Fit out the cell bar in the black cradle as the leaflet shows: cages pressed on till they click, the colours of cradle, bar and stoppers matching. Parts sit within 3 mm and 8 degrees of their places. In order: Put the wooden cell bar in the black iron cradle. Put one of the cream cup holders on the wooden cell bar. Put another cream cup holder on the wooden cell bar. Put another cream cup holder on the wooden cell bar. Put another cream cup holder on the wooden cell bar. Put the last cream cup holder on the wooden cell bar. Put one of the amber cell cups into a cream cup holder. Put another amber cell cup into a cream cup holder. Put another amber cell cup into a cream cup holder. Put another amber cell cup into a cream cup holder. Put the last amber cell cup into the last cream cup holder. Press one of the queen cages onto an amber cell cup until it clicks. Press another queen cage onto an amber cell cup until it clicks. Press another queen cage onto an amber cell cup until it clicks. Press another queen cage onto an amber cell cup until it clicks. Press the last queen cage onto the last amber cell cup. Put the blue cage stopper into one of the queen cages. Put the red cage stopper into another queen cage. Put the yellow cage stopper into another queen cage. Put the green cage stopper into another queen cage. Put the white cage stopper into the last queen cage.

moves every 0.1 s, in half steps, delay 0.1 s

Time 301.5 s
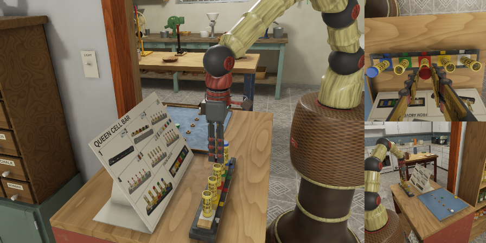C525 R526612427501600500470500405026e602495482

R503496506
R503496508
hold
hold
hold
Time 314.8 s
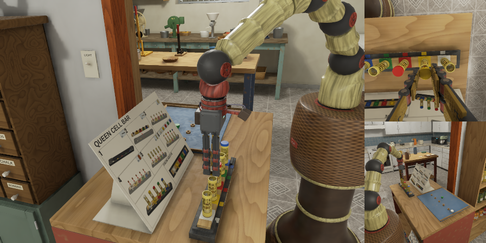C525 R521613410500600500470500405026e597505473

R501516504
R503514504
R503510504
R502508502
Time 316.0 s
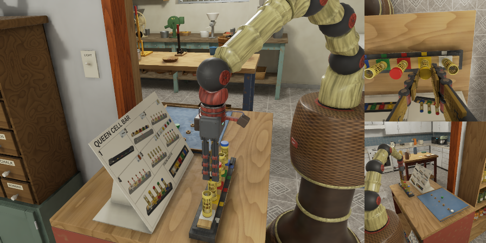C525 R520617411500600500470500405026e596507473

R505468503
R505472505
R505482505
R503492504
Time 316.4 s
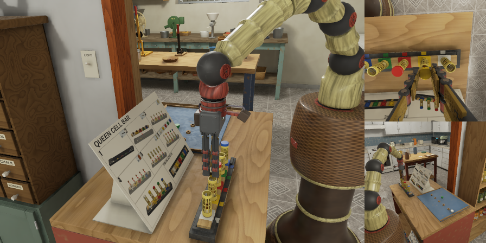C525 R521612411500600499470499405026e598504474

hold
hold
hold
hold
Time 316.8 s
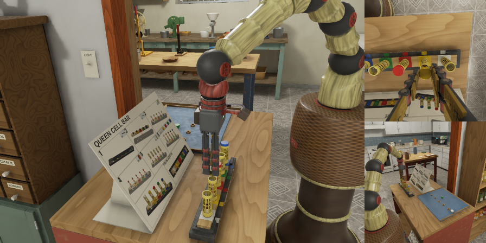C525 R521612411500600500470500405026e598504474

hold
R503496506
R501496508
hold
hold
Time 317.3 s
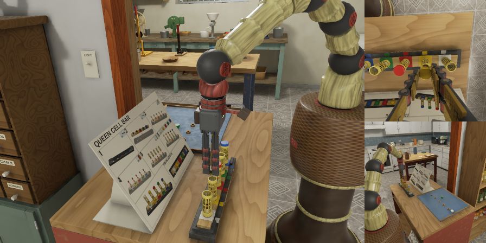C525 R520612411500600500470500405026e598504474

hold
R504504499
R504512499
R504516499
R502514502
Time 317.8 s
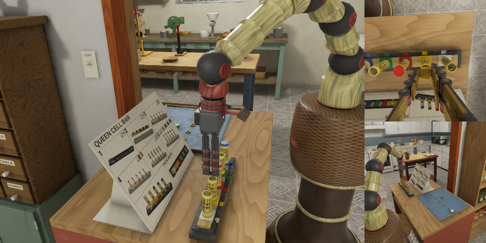C525 R521614411500600500470500405026e597505473

R502512502
R505510503
R504510501
R502510502
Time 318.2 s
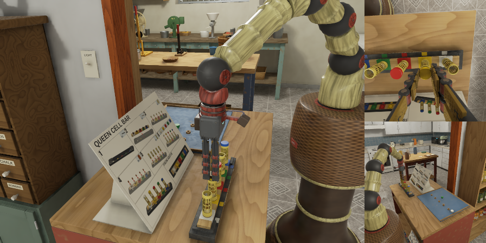C525 R521617411500600500470500405026e597506473

R502508502
hold
hold
R503498504500498500510
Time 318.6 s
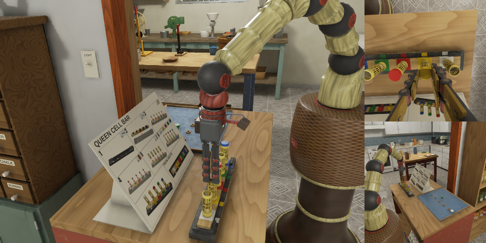C525 R521619411500600500470500405026e596507473

R503498504500498500509
hold
hold
hold
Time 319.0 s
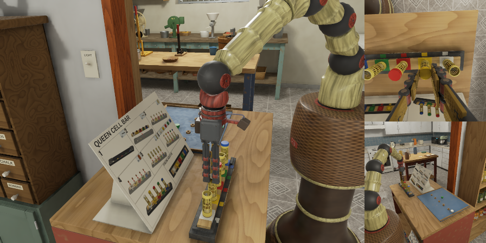C525 R521619411500600500470500405028e596507473

R502496502
hold
R503490504
R503478508
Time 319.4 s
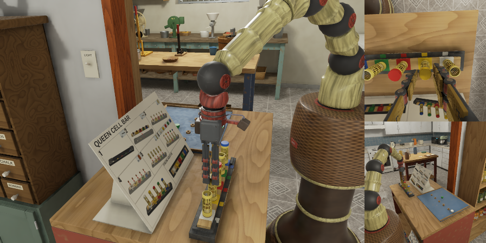C525 R521619411500600500470500404035e596507473

R502464514
R499462535
R499470561
R497484589
